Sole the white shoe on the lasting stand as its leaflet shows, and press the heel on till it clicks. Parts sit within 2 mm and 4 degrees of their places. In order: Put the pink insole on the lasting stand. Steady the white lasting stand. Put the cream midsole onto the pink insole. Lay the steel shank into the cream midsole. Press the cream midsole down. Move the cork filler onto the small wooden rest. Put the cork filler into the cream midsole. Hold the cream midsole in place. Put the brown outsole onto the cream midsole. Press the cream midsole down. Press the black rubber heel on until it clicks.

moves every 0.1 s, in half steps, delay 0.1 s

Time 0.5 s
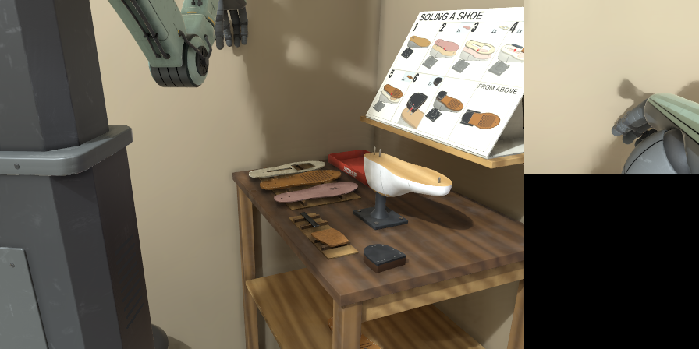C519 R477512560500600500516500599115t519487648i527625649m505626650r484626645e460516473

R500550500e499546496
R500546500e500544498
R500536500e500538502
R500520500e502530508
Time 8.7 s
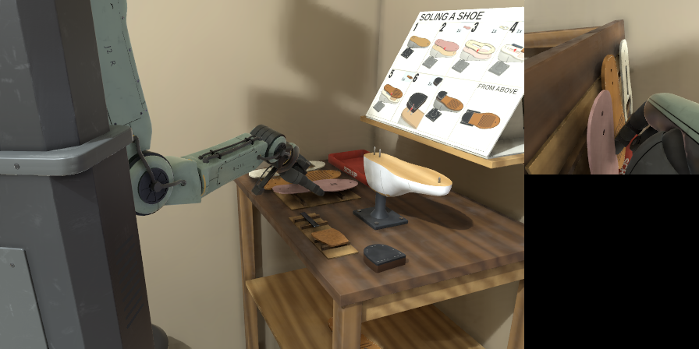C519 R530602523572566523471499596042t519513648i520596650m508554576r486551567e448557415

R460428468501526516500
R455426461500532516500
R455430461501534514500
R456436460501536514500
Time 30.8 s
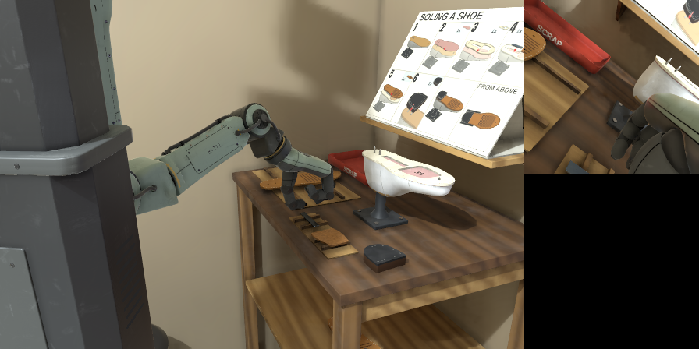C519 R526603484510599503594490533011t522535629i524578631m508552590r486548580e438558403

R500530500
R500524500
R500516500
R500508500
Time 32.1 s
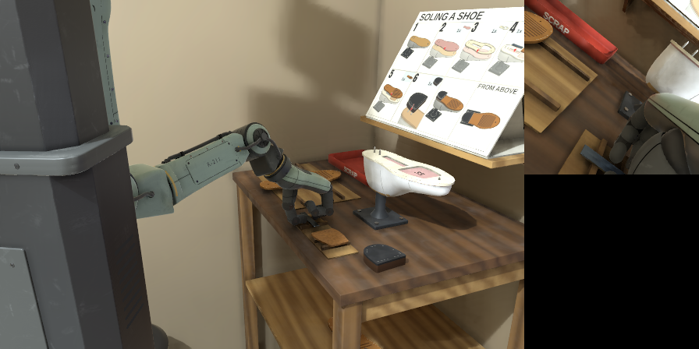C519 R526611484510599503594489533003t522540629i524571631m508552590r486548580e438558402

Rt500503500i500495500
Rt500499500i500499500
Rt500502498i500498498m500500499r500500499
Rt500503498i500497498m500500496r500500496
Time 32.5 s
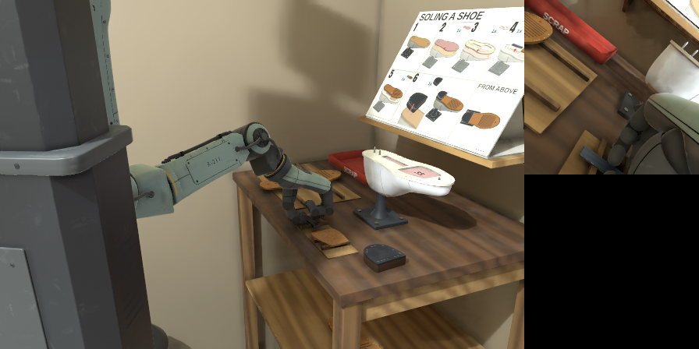C519 R526611484510599503594489533001t522540629i525568631m508552590r486548580e438558402

hold
Rt501504499i501496499m500500496r500500496
Rm500500496r500500497
Ri501496498m500500496r500500497
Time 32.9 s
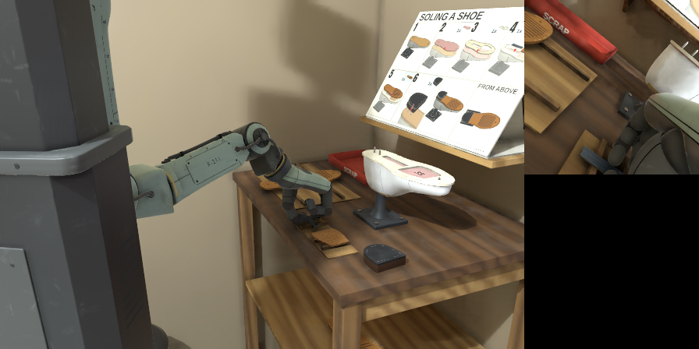C519 R526611484510599503594489533000t522541628i525568631m508553585r486548575e438558402

Rm500500496r500501497
hold
R500500500
R500494500t500503499m500500499r500501499
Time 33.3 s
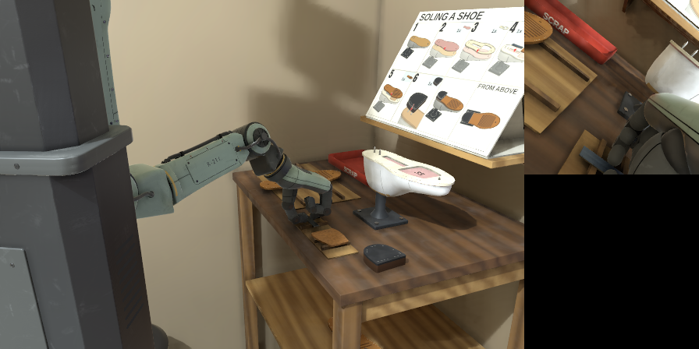C519 R526611484510599503594489533000t523541628i525568631m508553580r486549572e438558402

R500486500
R504472499
R511456495t500505498i501495497m500501498r500501498
R522438487
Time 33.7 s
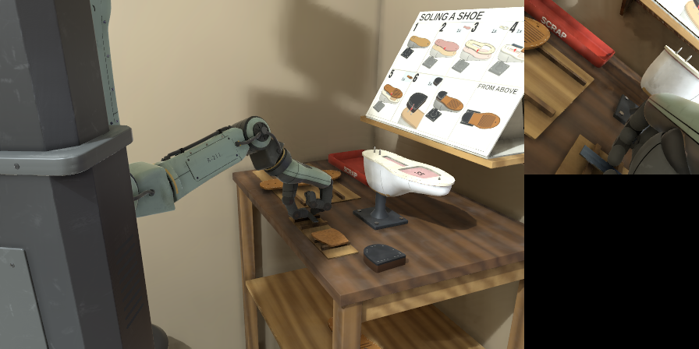C519 R527606483510599503594489533000t523541629i525568631m508553579r486550571e438558402

R532424479
R541416474m500500498r500501498
R551414472
R562416476
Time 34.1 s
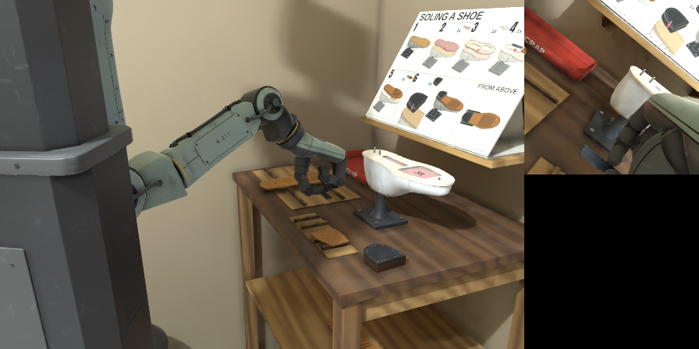C519 R534589479510599504594489533000t523541629i525568631m508554577r486552568e440558405

R572422482
R582434490
R592448500
R594462510
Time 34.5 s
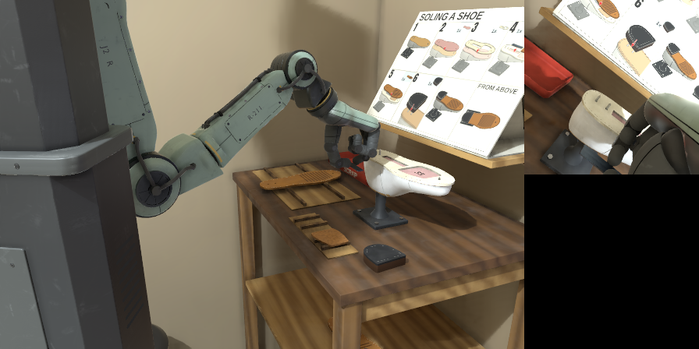C519 R551574475510599503594489533000t523541629i525568631m508554576r486552567e452557414

R591472515
R575484514
R552494513
R530500508
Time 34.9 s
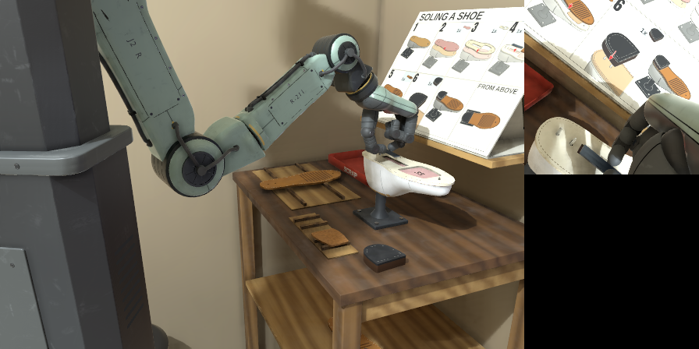C519 R569569478509600503594490533000t523541629i525568631m508554576r486552567e469552422

R511502504
hold
hold
hold
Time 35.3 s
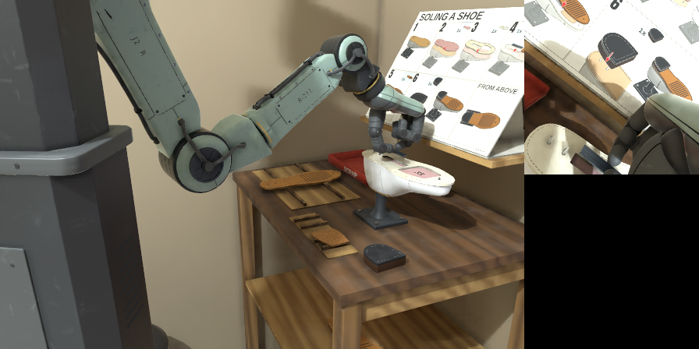C519 R572569479510599503594490533000t523541629i525568631m508554576r486552567e472551424

R500502500
R502506502500498500500
R502512502498496500500
R504516501498494500500
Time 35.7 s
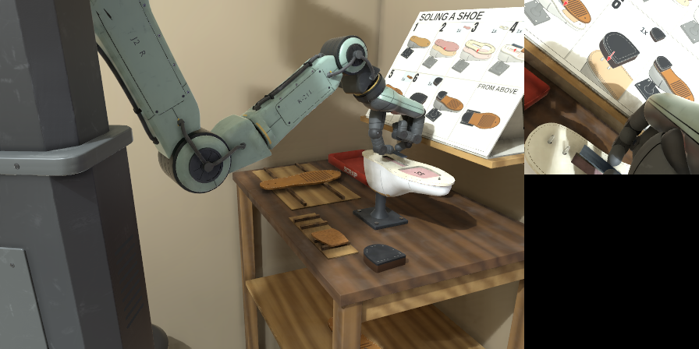C519 R572570479510599503593489534000t523541629i525568631m508554576r486552567e472551424

R502518502
R502518500500498498500
R500514500
R500510500
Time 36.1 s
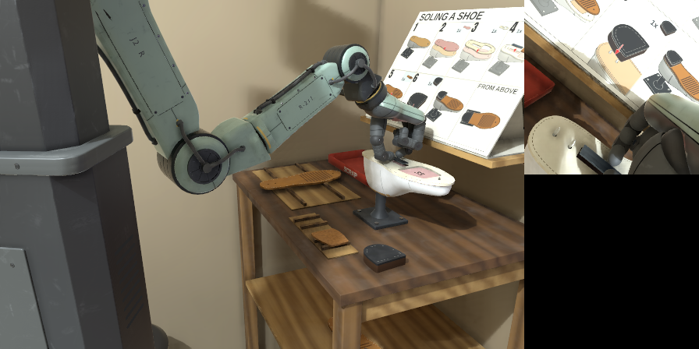C519 R573574479510599502592490537000t523541629i525568631m508554576r486552567e471552423

hold
hold
Rt500503499i501496498
Rt500501500i500498499
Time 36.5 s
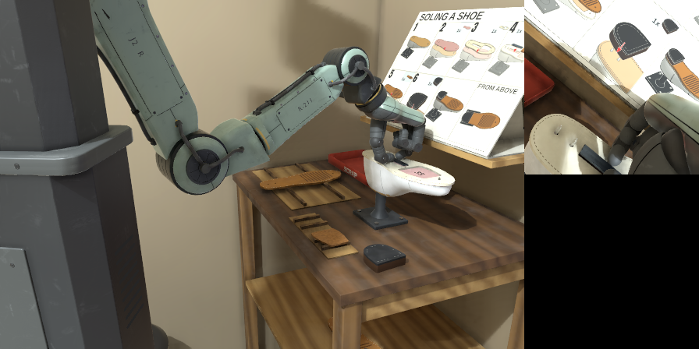C519 R573574479511599502592489537000t523541628i525568631m508554576r486552567e471552423

Rt500499500i500501500
hold
Rt500498500i500501500
Ri500502500
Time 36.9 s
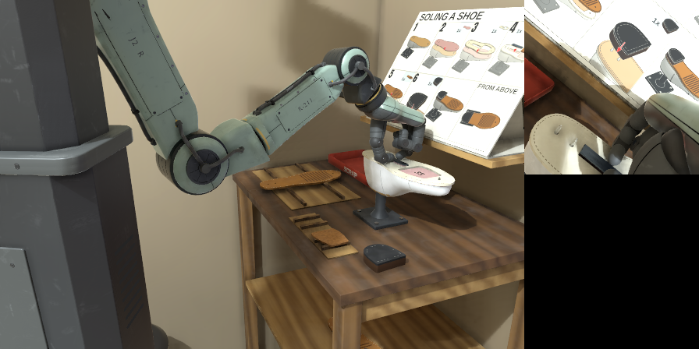C519 R573574479511599502592489537001t523541628i525568631m508554576r486552567e471552423

Rt500495501i499504500
Rt500493501i499506500
Rt500493501i499504500
Rt500494501i500501500
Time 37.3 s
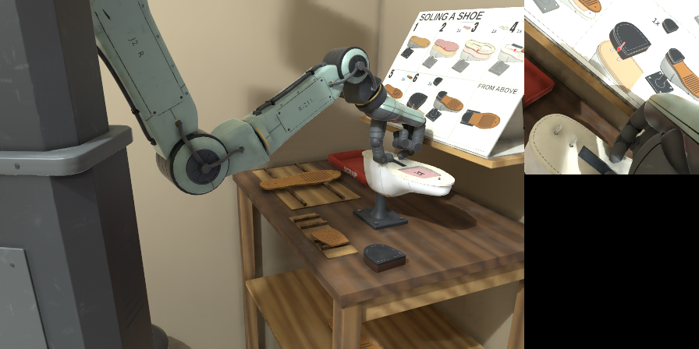C519 R573574479511599502592489536007t523537627i524573631m508554576r486552567e471552423

R498500500t500495501
R496490499
R493476497t500497502
R482462494t500502501i500502500m500499504r500498503
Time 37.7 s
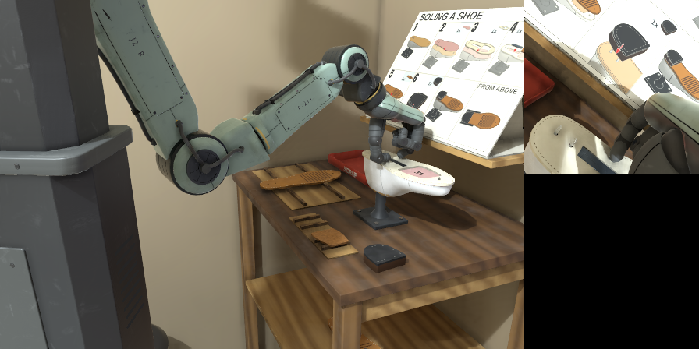C519 R572573479511599502593489536012t523532628i524573631m508554576r486552567e471552423

R467456489t500504500m500499508r500497507
R462466488t500505500m500498509r500497508
R469482490500498502500m500500507r500499507
R483492496i499500500m500501505r500500505
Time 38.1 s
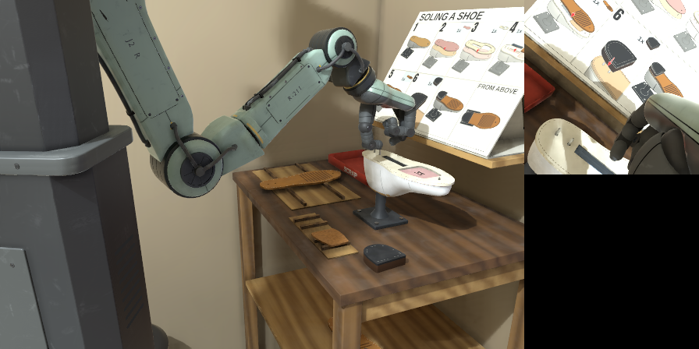C519 R566565477511599503592489537008t523536629i524575631m508552585r486549575e469553422

hold
Rm500500502r500500502
hold
hold
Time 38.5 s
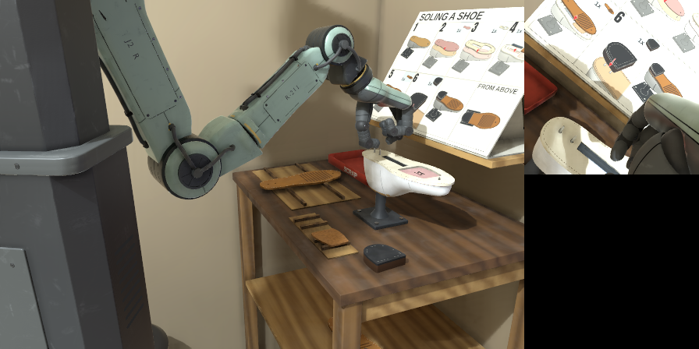C519 R564565477510599503592490537007t523538629i524575631m508552589r486549579e468553421

Rt500496504i499505506
Rt500483515i497520517
Rt499466519i496538518
Rt500458512i498537509
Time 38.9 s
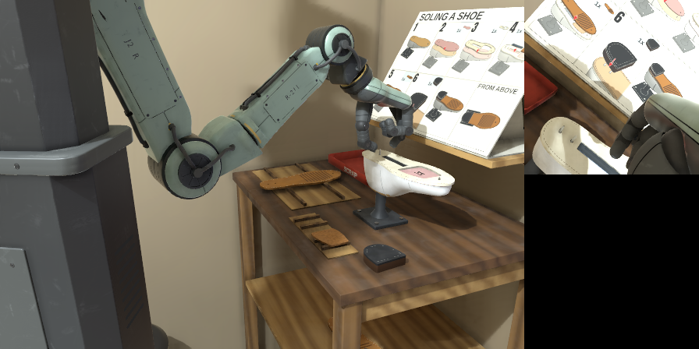C519 R564565477510599503592490537026t523526640i521591645m508552589r486549580e468553422

Rt499468503i500526499
Rt497484499
Rt497495499i500505499
hold
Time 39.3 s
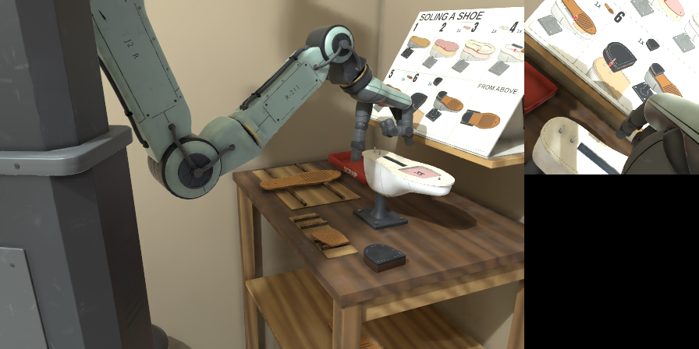C519 R564565477510599503592490537081t520488648i520624648m508552589r486549580e468553422

hold
hold
R489498494t500502501i500498501
R477496487t500505501i500495501
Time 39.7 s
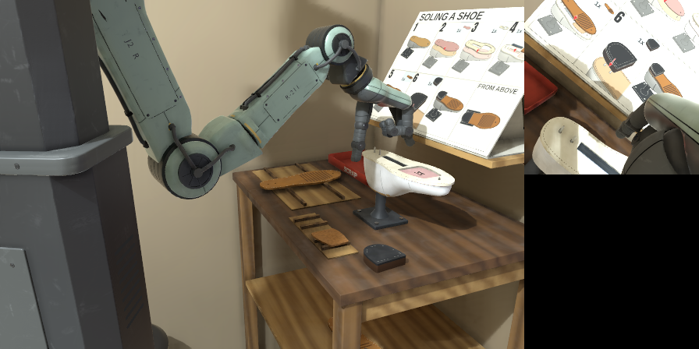C519 R564564476510599503592490537082t520487648i520625648m508552589r486549580e468553422

R458494478498500502500t500508501i500492502
R443492472499500504500t500510500i500492500
R429502465497500507500t500509500i500494499
R422516460497500507500t500507499i500495499
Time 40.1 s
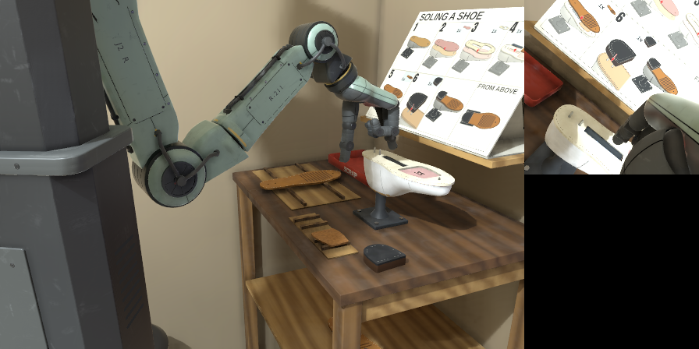C519 R554563471509600502592491537065t520498650i520613651m508552589r486549580e462555418

R426538461497500507500t500505499i500494499
R437560467498500509500t500507500i500492500
R456580477498500509500t500509500i500490500
R470592486497502507500t500511500i500490500
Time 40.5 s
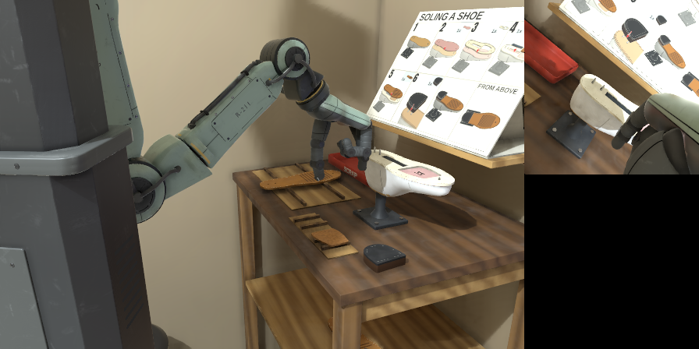C519 R539573463504600501593497537052t520506649i520604650m508552589r486549580e447558410

R479590490499502504500t500510500i500490500
R486580491498500502500t500510500i500490500
R490560494500500502500t500509500i500495500
R495540497t500502500i500496500
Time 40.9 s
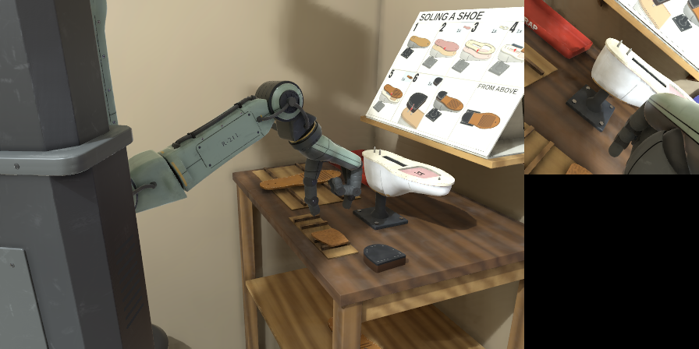C519 R535592461500600499593500537033t520519649i520591650m508552589r486549580e438558404

R498520498500500500500t500503500
Rt500502499i500496499
Rt501511498i501488498m500500498r500500497
R500500500t500501500i499500500m500500501r500499500
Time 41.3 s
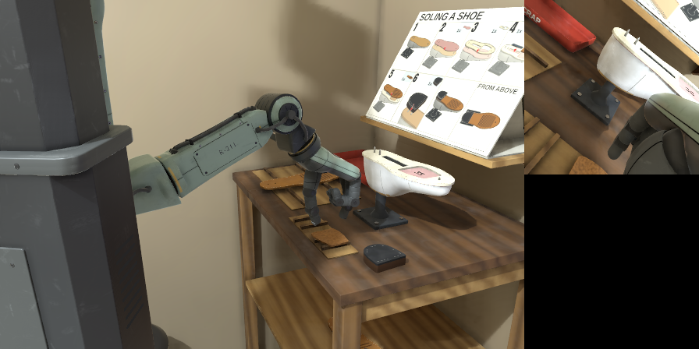C519 R534596461500600499593500537026t520524648i520587650m508552589r486549579e436558403

R500502500i499504501m500500501r500500501
R500514500
R500526502
R500532502
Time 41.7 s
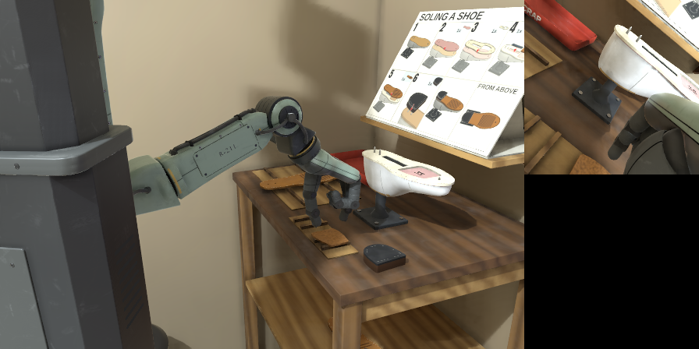C519 R534598461500600499593500537026t520524649i519588650m508552589r486548580e436558403

R498534500
R498530498
R500522498
R500510500
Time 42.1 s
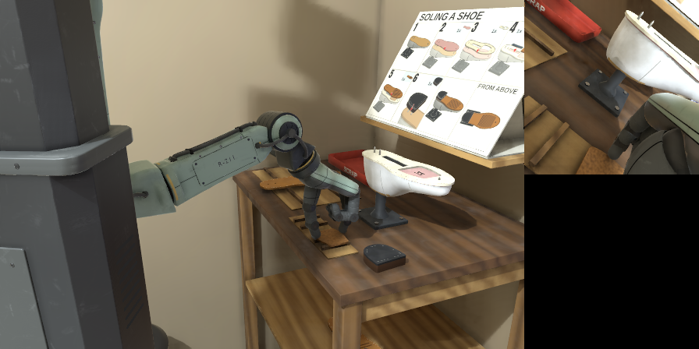C519 R534604461500600499593500537027t520524649i519588650m508552589r486549580e435558402

hold
hold
Rt500502500i500498500
Rt500506500i501494500
hold
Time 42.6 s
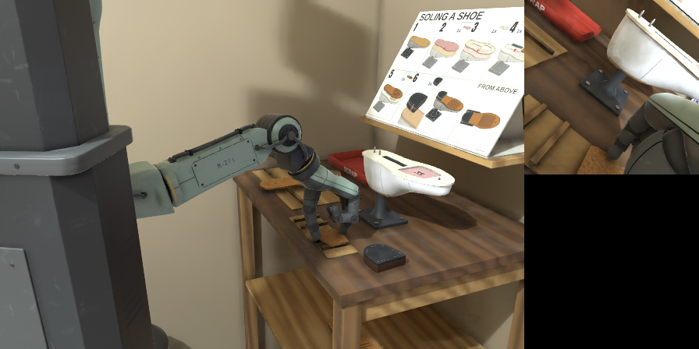C519 R534605461500600500593500537026t520524649i519588650m508552589r486549580e434558402

Rt500505500i501494500
Rt500504500i500499500
Rt500504500
Rt500501499i500496499
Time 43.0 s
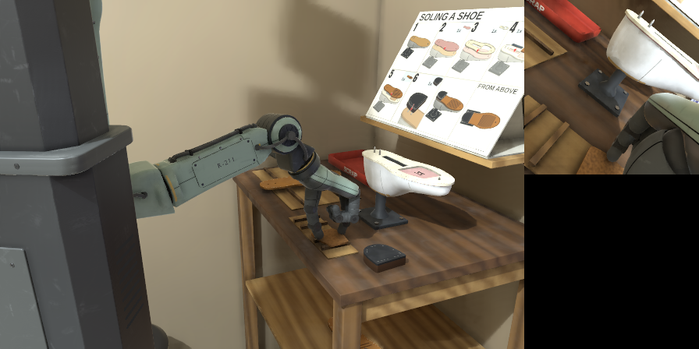C519 R534605461500600500593500537019t520531649i520585650m508552589r486549580e434558402

Rt500504499i501492499m500500498r500500498
R500504500t500507498i501489498m500499496r500500496
R500500500
R500492500m500500496r500500496
R502482500m500500496r500500497
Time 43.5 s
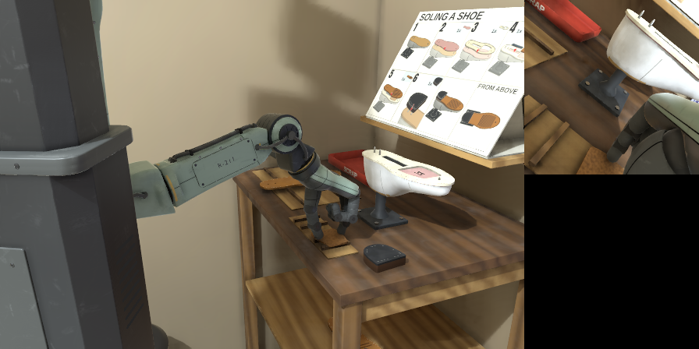C519 R534605461500600500593500537019t520530649i520584650m508551586r486549576e434558402

R508464498t500507499i501492499m500500496r500500497
R516448497t500504499i501494499m500500496r500501497
R529432494i501495499m500501498
R539418493500502500500r500501499
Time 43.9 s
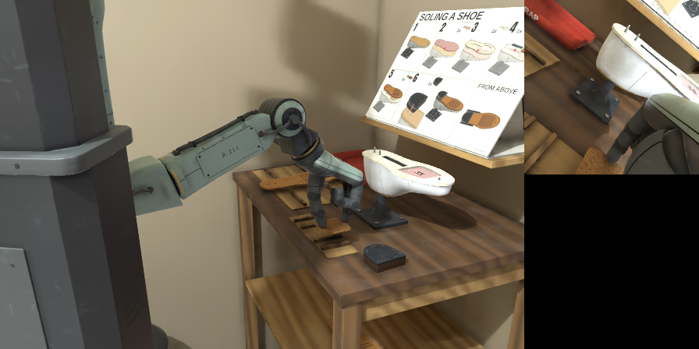C519 R537596460500600500593500537019t520529649i520583650m508552580r486549572e437558403

R549410491t500505499i500495499m500501501
R555410490500502502500t500504499i500496499m500501500
R561414489500502502500t500504500
R568418491498502500500t500499501i500500501m499500509r500499508
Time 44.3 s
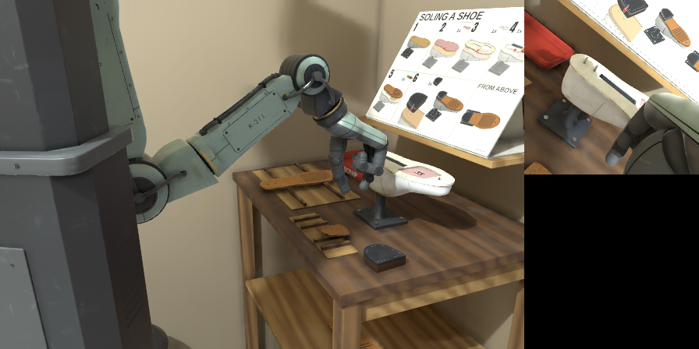C519 R548576458500600501594500535012t520534647i521577649m508553580r486550571e449557410

R577432497498502500500t500500501i500499501
R586448501500504500500t500502501i500498501
R590472507t500504500i500495500m500500502r500500502
R585492512t500504500i501495500
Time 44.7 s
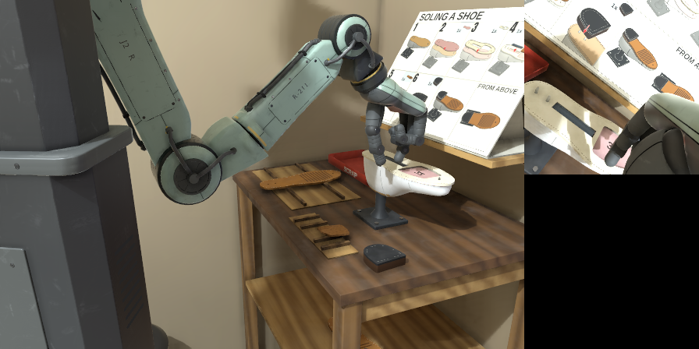C519 R565563458500600500594500533009t520536649i521576650m508553589r486549579e469553417

R564502512t500504500i501494500
R541504511t500504500i501495500
R520504506t499504500i500495500
Rt499504500i500495500
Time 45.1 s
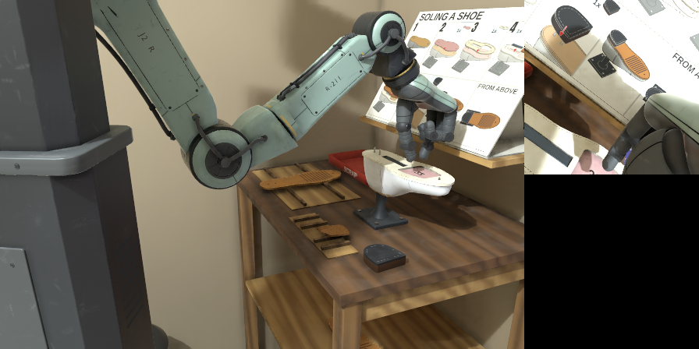C519 R578563461499600500594501533001t520541649i522569650m508552589r486549580e481548420

Rt500504500i501495500
R498500500t501504500i501495500
Rt500504500
Rt500504500
